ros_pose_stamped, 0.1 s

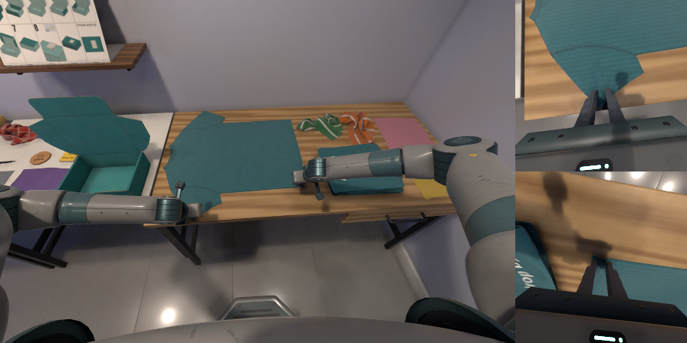R 649 -227 818, 43 1 -90, -3 100 -1, 23. L 524 242 818, 43 1 -90, 3 -100 1, 22. Base. Head -3 52. Camera 130 -4 1582, 61 -3 -79, -5 -100 0
right_pose: {position: {x: 0.6494, y: -0.2274, z: 0.8179}, orientation: {x: -0.017, y: 0.976, z: 0.001, w: 0.218}}
right_gripper: {position: 0.0228}
left_pose: {position: {x: 0.5237, y: 0.2421, z: 0.8181}, orientation: {x: 0.976, y: 0.014, z: 0.219, w: 0.001}}
left_gripper: {position: 0.0225}
base: {forward: 0.0000, left: 0.0000, turn_left: 0.000}
head: {pan: -0.050, tilt: 0.906}

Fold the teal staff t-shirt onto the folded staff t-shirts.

right_pose: {position: {x: 0.6486, y: -0.2232, z: 0.8159}, orientation: {x: -0.017, y: 0.976, z: 0.001, w: 0.218}}
right_gripper: {position: 0.0169}
left_pose: {position: {x: 0.5227, y: 0.2432, z: 0.8151}, orientation: {x: 0.976, y: 0.013, z: 0.219, w: -0.002}}
left_gripper: {position: 0.0175}
base: {forward: 0.0000, left: 0.0001, turn_left: 0.000}
